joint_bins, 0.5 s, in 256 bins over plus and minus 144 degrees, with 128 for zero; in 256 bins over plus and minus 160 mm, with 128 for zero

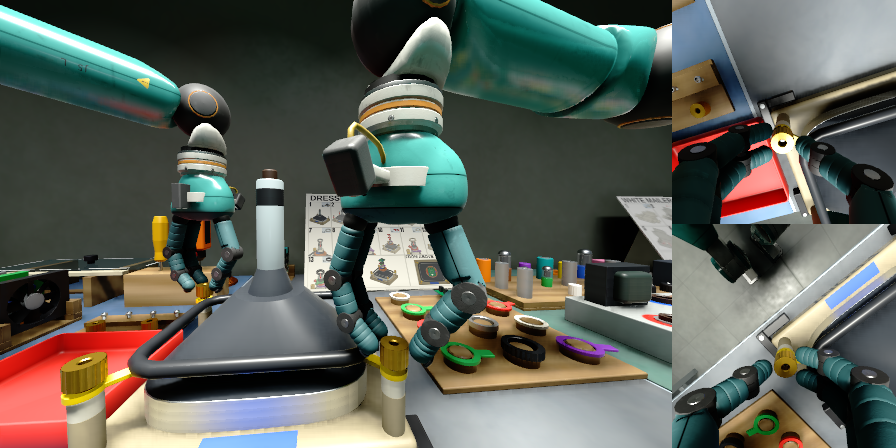R joints 114 57 -71 133 97 -89 50, 348 -78 105, 0 0 -100, 62 79 0, 20, tips 0 -19 145, 12 18 147, -12 18 147. L joints 122 62 -87 100 -79 82 -49, 524 137 105, 1 0 -100, -40 -92 -1, 20, tips 0 19 145, 12 -18 146, -12 -18 146. Torso joints 365. Base. Head -7 2. Camera 183 -11 196, 99 -12 -4, -12 -99 0

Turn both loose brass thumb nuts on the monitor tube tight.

126 127 130 128 127 126 73 41 128 128 128 128 128 128 128 128 128 131 128 124 127 130 126 182 40 128 128 128 128 128 128 128 128 128 128 128 128 128 128 128
